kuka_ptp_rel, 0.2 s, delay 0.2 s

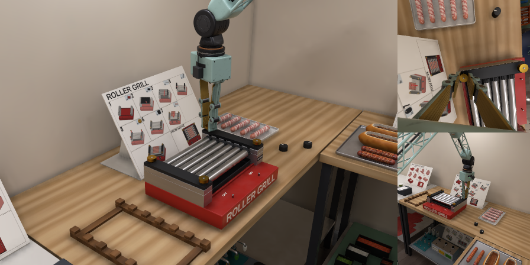R joints 0 49 86 0 45 108, 913 5 141, 0 0 -100, -95 30 0, 25. Torso joints 178. Base. Camera 195 1043 688, 54 -73 -42, -80 -60 1

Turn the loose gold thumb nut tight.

PTP_REL {A1 0.00, A2 0.05, A3 -0.07, A4 0.00, A5 0.04, A6 0.01}
GRIP(36.5)
